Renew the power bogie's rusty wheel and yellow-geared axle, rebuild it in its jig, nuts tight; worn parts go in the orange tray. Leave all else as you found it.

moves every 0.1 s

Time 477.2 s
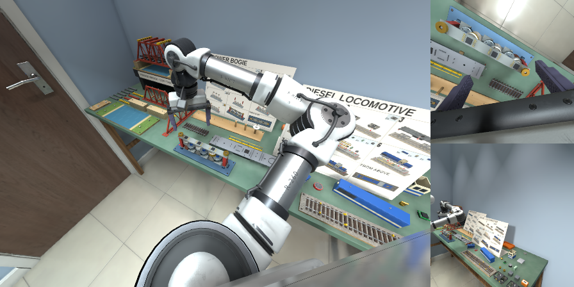C547 R478588351499600500403499476110e555550307

hold
R499500500500505500500
R499500501500514500460
R497500502500526500460
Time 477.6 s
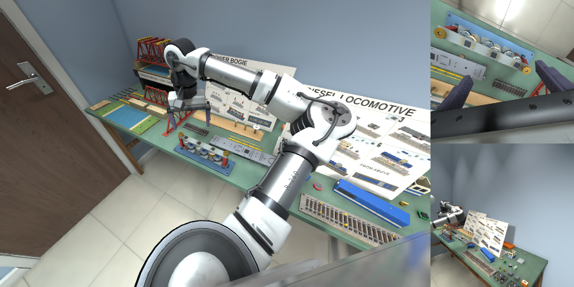C547 R477588351499600500401499485110e555549307

R496500503500538500460
R495500503500547500460
R495500503500552500460e494486498
R494500503500554500461e494493501
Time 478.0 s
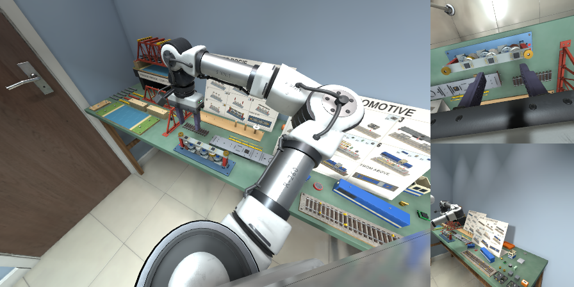C547 R475588352500600500412500547060e553543306

R494500504500554500500e495499504
R494500504500554500500e495499504
R494500504500554500500e495501505
R494500503501554500500e495500504
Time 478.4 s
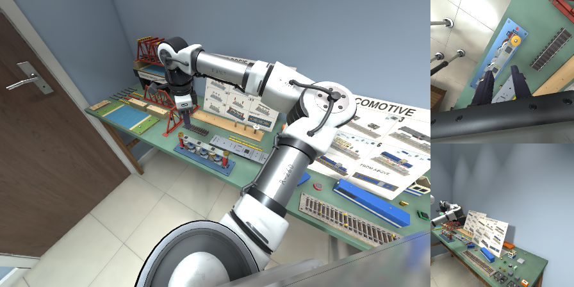C547 R473588354499600500481500598031e550542308

R495500504501554500500e496501504
R495499503500554500500e495500504
R494500503500554500500e495501505
R494500504500554500500e494500505
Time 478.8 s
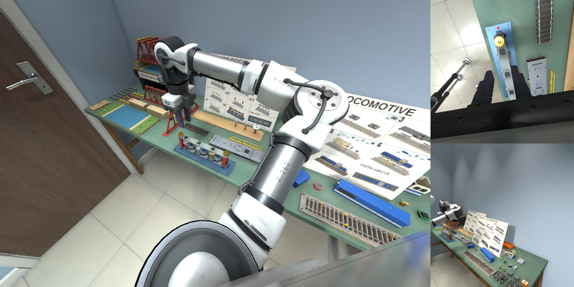C547 R470588355500600500548500588031e548542310

R494500504500554500500e495501505
R494500503500554500500e495500504
R494500503500554500500e494496502
R495500504501554500500e495500504
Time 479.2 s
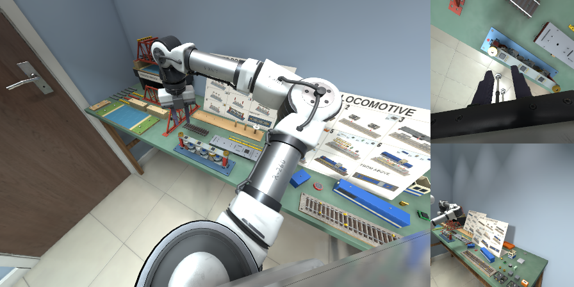C547 R468588357499600500598501518031e546542311

R495500504501554499500e494499504
R494500503500554500500e494503506
R494500503500554500500e494500504
R495500504500553500500e495503505
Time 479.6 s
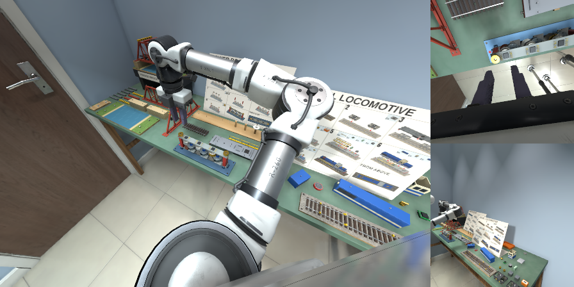C547 R465588358500600500582500443031e544542313

R495500504500552500500e494497503
R495500503500548500500e495501504
R496501502501540500500e497504504
R496506502500533500500e497503503
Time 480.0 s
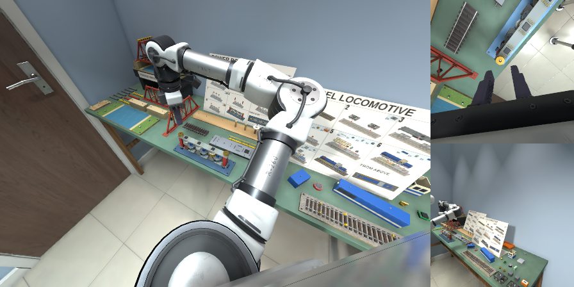C547 R463589360500600500531501405031e542543315

R497513502500527500500e498500501
R498517501500519500500
R499519500500509500500
R500514500
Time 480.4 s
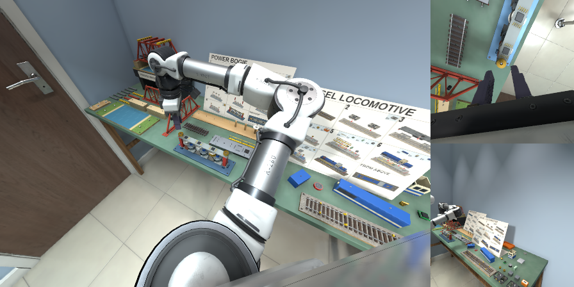C547 R463595360500600500508500400031e542544315

hold
hold
R499501500
R499507501
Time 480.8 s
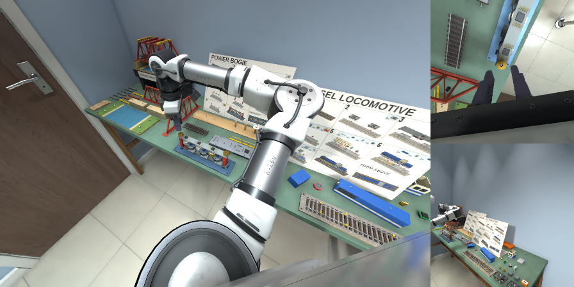C547 R463597360500600500509500400031e542544315

R498513502
R498516502
R499516501
R500514500
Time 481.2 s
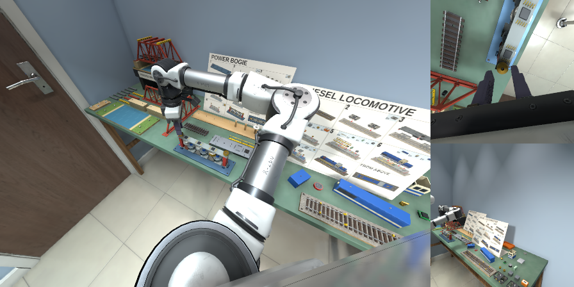C547 R462603361500600500509500400031e542547317

R500512500
R500510500
R500509500
hold
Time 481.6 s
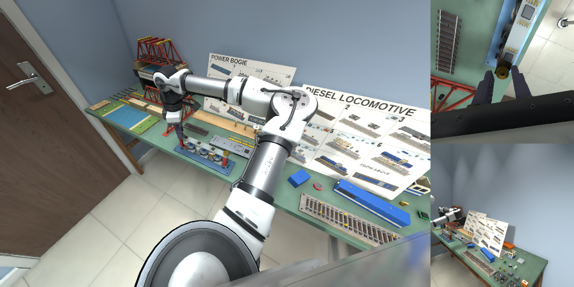C547 R462607361500600500509500400031e542549317

R500502500
hold
R500500500500499500469
hold
R500500500500500500500
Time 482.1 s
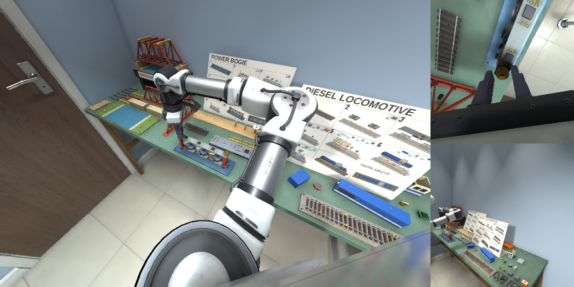C547 R462607361500600500510500400024e542549317

hold
hold
hold
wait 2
R500500500500476500500
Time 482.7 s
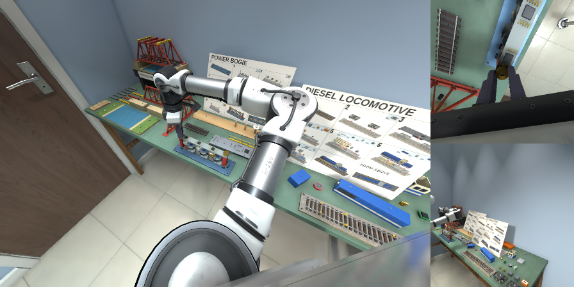C547 R462607361500600500512500401020e542549317

R500500500500451500500
R500500500500440500500
R500500500500439500500e502518505
R500500500500439500500
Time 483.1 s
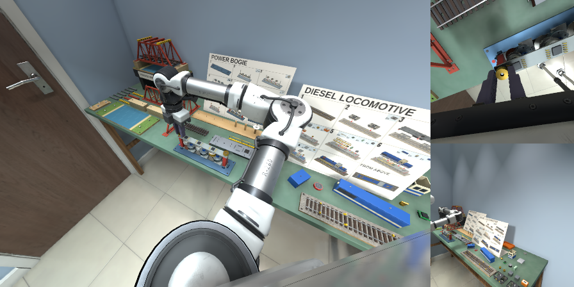C547 R462608360500600500584500445020e543555319

R500500500500439500500
R500500500500439500500
R500500501500439500500
R499500501500439500500
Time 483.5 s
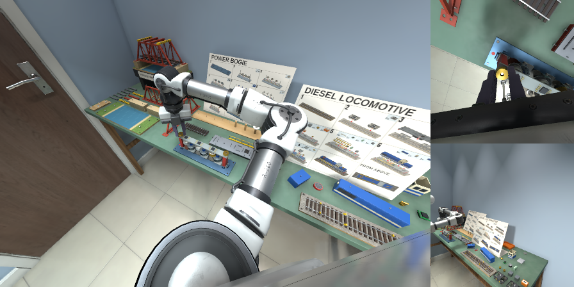C547 R462608360499600500598500520020e543560320

R499500501500439500500
R499499500500439500500
R499500500500439500500e499498500
R499499500500439500500
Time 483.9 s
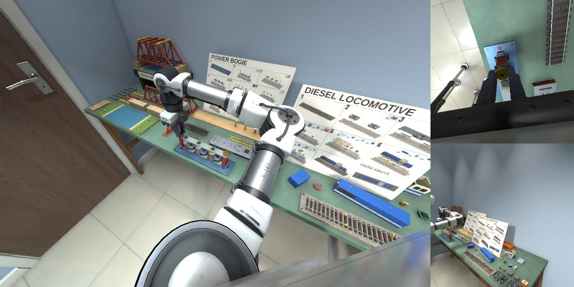C547 R462607360500600500537500593020e543563321

R499499500500439500500
R499499500500439500500e499506502
R499499500500439500500e500494499
R499499500500439500500
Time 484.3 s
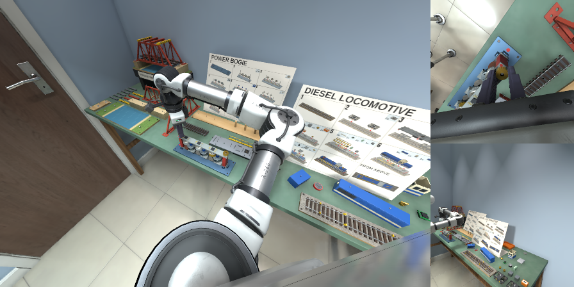C547 R462608360499600501451499587020e543563321

R499499500500439500500
R499499500499439500500e500505501
R499499500499439500500e499492499
R499499500500439499500
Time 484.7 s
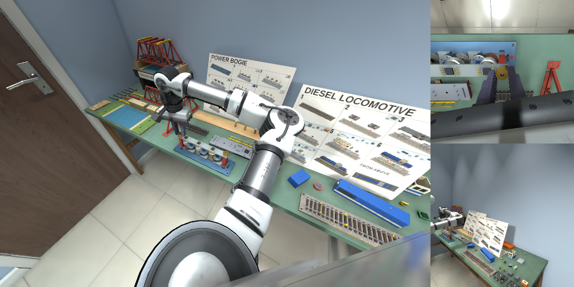C547 R462608361499600500401499517020e543563321

R500499500500438499500
R500499500500438500500
R500499500500443500510
R500499500500464500509
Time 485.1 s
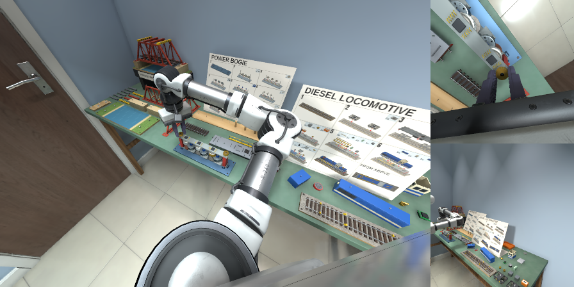C547 R462608360499600500421499438020e543566322

hold
R500499500500498500500
hold
hold
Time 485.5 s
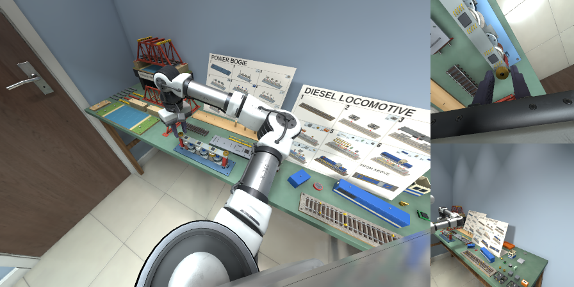C547 R462607361499600500425499434029e543567322

R500501500500504499500
R500501500500525500500
R500500500500548500500
R500500500500559500500
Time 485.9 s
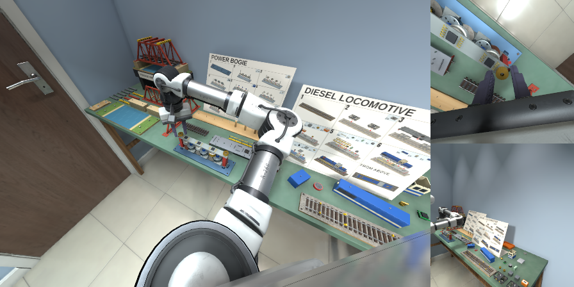C547 R462607361500600500407500464029e543565321

R500500500500561500500
R500500500500561500500
R500500500500562500500
R500500500500562500500
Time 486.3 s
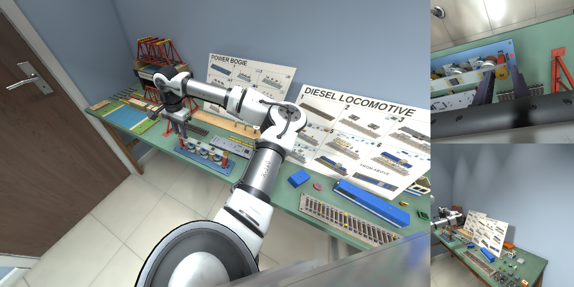C547 R462607361500600500420500560029e543560320

R500500500501561500500
R500500500501561500500
R500500499500562501500
R501500500500562501500
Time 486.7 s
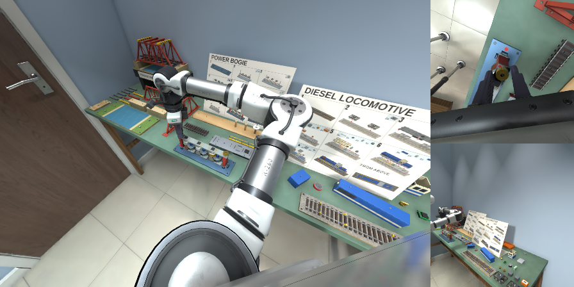C547 R462607360500600500485500599029e543554319

R500500500500561500500
R500499500500561500500
R500500500500561500500e499494498
R500500500500562500500e500498499
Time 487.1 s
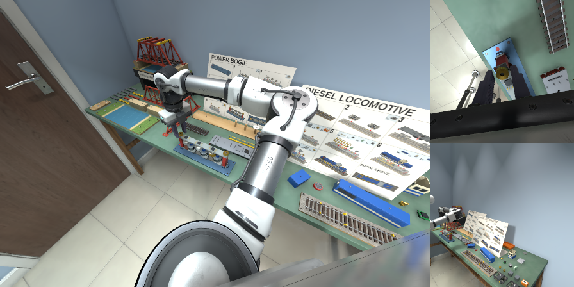C547 R462607361499600500576500565029e542549317

R499500500500562500500e500502501
R500499500501561500500e500502501
R500500500500561500500
R500500500500561500500e500501500
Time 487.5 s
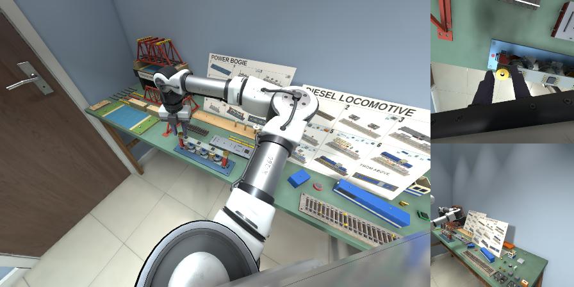C547 R462607361499600500598501481029e542549317

R500500500500562500500e499499500
R500501500500562500500e500500500
R500500500500561500500e500501501
R500500500500561500500
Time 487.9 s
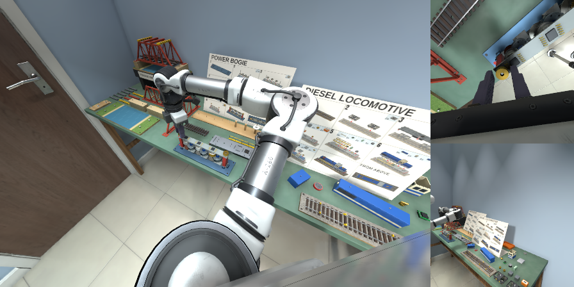C547 R462608360499600500547500412029e542549317

R500500500500557500487e497489497
R500500500500537500500
R500500500500514500500
hold
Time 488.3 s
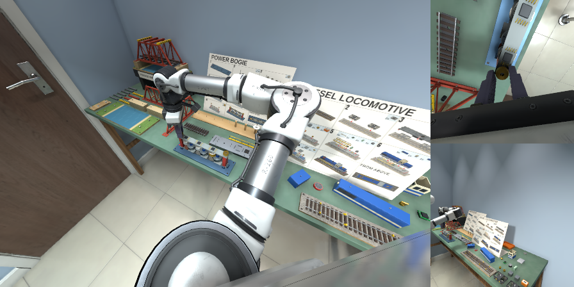C547 R462607361499600500505500400024e542546316

hold
R500500500500500500500
hold
R500500500500500500495
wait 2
R500500500500475500500
R500500500500450500500
